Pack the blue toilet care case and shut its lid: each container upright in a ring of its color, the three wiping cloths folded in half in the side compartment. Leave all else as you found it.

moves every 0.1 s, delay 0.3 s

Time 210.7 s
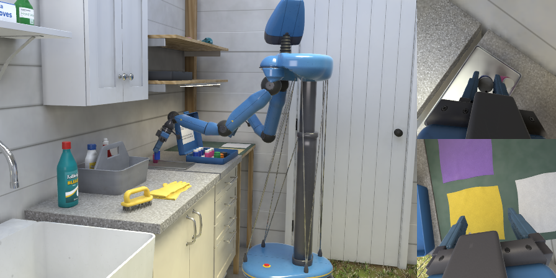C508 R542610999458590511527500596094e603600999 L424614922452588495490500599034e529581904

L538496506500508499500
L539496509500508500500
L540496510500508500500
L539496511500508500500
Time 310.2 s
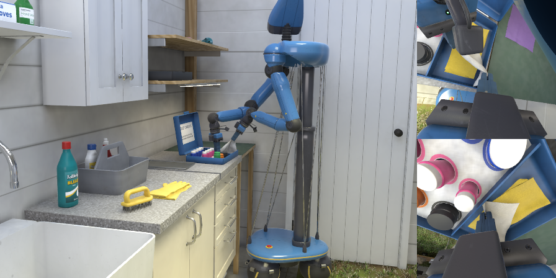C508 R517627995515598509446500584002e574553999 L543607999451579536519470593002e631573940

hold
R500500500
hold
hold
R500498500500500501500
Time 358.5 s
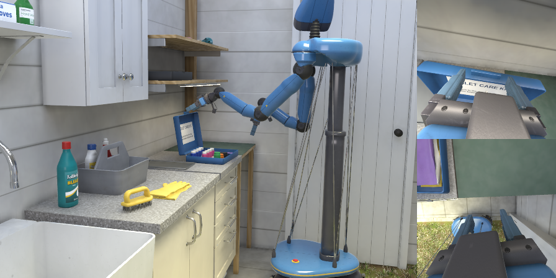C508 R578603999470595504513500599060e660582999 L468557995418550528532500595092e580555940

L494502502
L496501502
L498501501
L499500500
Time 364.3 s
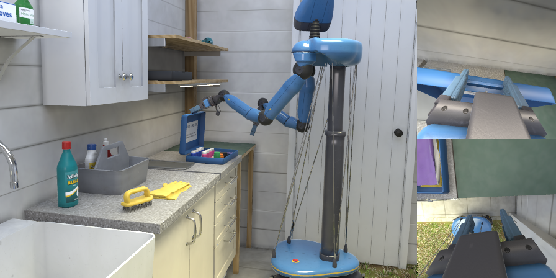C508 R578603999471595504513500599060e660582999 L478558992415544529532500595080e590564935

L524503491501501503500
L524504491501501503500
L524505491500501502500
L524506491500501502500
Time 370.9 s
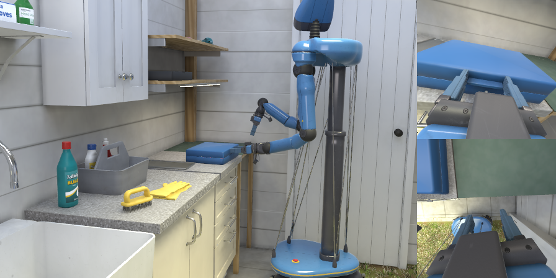C508 R578603999470595504513500599060e660582999 L539618971406510533533500594080e643581896

L501500499
L506499498
L512498497
L518496495
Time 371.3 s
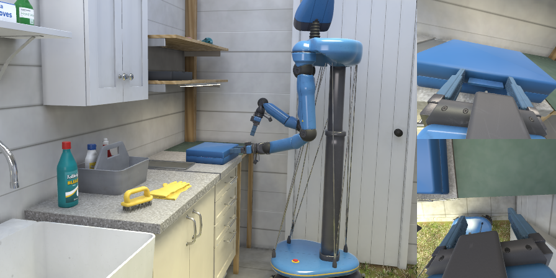C508 R578603999471595504513500599094e660582999 L539618970406511532533501594094e644581896

L521494493
L522489493500500498500
L521484494499499496500
L520481495498499496500
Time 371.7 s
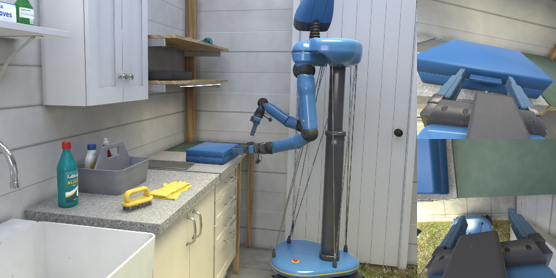C508 R578603999471595504513500599094e660582999 L545617968406511532533501594094e647580890

L519480495498500496500
L517481495499500496500
L515482495499500496500
L512486496
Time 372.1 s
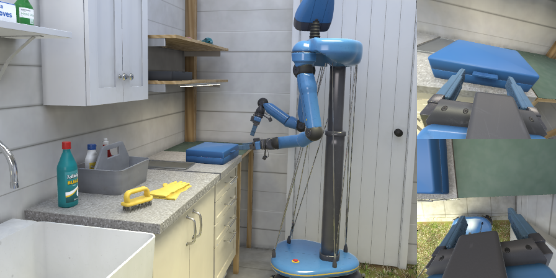C508 R578603999471595504513500599094e660582999 L555610965407517531532501595094e650577880

L509490497500500498500
L505494499500500499500
L502498500
hold
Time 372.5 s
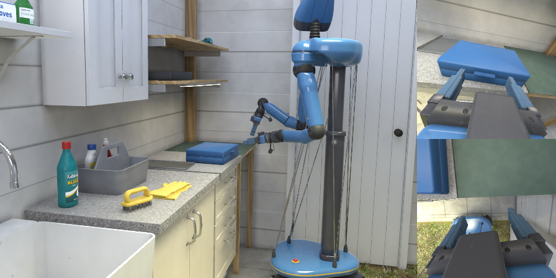C508 R578603999470595504513500599094e660582999 L561603963408522531532500595094e651575874

hold
hold
hold
L499499500
L499499501
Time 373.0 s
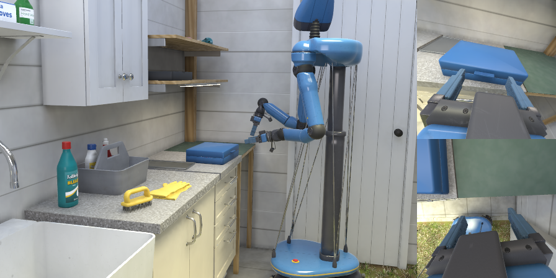C508 R578603999471595504513500599094e660582999 L562602963408523531532500595094e650574874

hold
hold
hold
hold
hold
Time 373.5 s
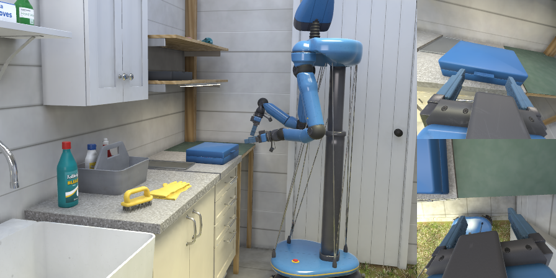C508 R578603999471595504513500599094e660582999 L562602963408523531532500595094e650574874

hold
hold
hold
hold
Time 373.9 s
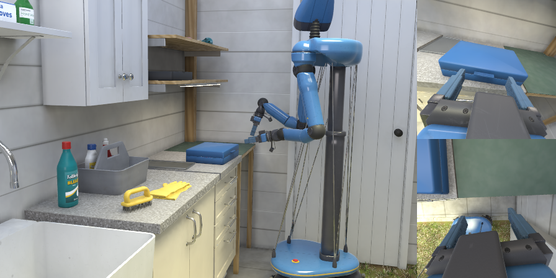C508 R578603999471595504513500599094e660582999 L562602963408523531532500595094e650574874

hold
hold
hold
hold
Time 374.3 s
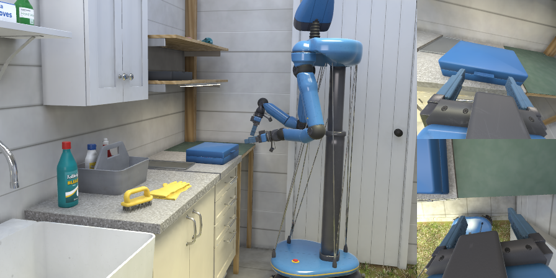C508 R578603999471595504513500599094e660582999 L562602963408523531532500595094e650574874

done
